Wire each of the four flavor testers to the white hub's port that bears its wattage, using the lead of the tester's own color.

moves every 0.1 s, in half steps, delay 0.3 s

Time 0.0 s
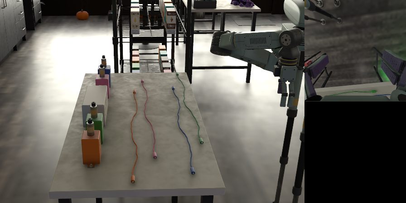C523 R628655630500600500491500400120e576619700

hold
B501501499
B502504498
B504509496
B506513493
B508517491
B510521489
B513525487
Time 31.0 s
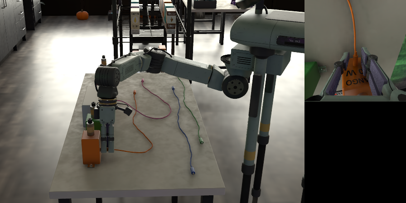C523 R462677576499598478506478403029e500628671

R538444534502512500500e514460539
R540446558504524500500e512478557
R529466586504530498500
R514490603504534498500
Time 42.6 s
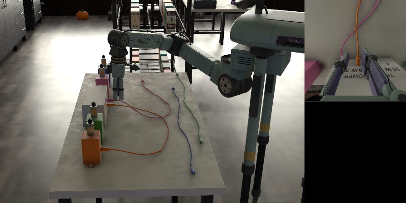C523 R466666676497600500494500400029e532628737

R520504578500540500500
R518506579500538500500
R518506581500538500500
R518506579500538500500e549498523
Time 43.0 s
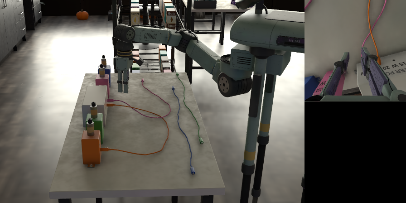C523 R471666694498600501463500407029e543628745

R518506579500538500500e548492519
R518504579500538498500
R518504577500538498500
R520506580502540500500
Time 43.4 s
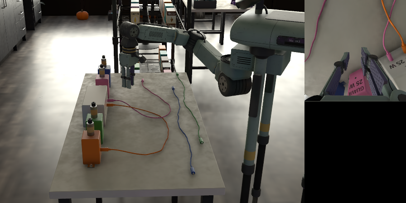C523 R474667710498600501441499419029e555628750

R520506578502538500500
R518506579502538500500e539498510
R518506577500538500500e537496508
R518506579500538500500e535500509
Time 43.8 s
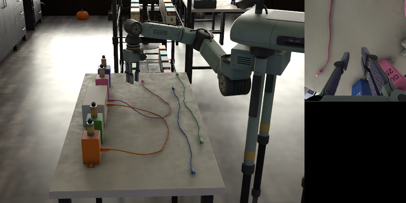C523 R479668726499600501421500439029e563630754

R518506579500538500500e531502507
R518506579502538500500e527502505
R518506581502538500500e522498504
R520504576500538500500
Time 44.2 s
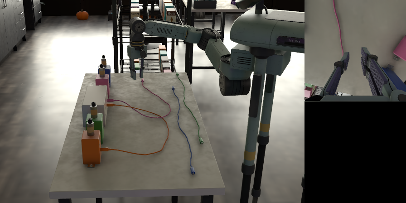C523 R483670745499600501406500467029e570630756

R516504563500530500500
R511504547502522500500
R507502531502516500500
R504502520500510500500
